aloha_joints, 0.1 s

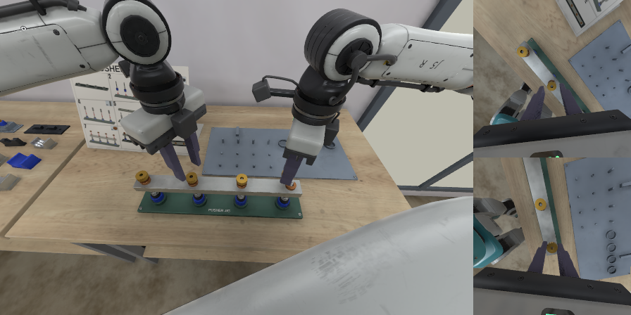R joints 99 60 -82 134 -76 98 -151, 313 -216 154, 0 0 -100, 73 -68 0, 27. L joints 101 13 -86 97 101 -95 122, 398 -1 170, 0 0 -100, 61 -80 0, 40. Torso joints 383. Base. Head -20 50. Camera 142 -26 480, 60 -22 -77, -34 -94 0
[1.763, 0.234, -1.504, 1.700, 1.767, -1.660, 2.131, 0.31, 1.722, 1.039, -1.439, 2.342, -1.331, 1.707, -2.642, 0.21, 0.383, 0.000, 0.000, 0.000, -0.349, 0.871]

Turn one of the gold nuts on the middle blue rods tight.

[1.754, 0.236, -1.510, 1.707, 1.757, -1.652, 2.134, 0.31, 1.722, 1.051, -1.437, 2.350, -1.329, 1.709, -2.646, 0.00, 0.383, 0.000, 0.000, 0.000, -0.347, 0.871]
